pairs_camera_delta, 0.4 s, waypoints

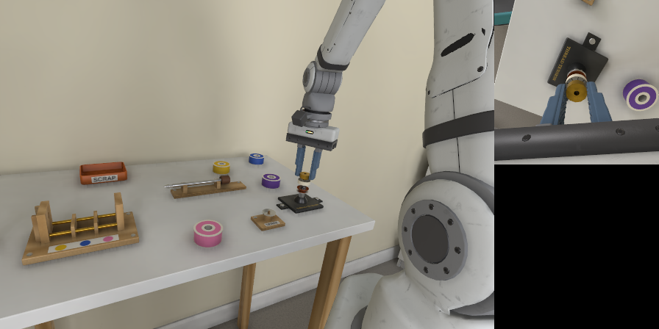R 145 20 683, -9 94 34, -85 -25 46, 25. Base. Camera 324, 9 -94 -34

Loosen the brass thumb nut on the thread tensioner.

position x=+0 y=-1 z=+0 rotation rx=+5.2 ry=-52.6 rz=-19.0 grip=-25 | base forward=+0 left=+0 turn_left=+0.0
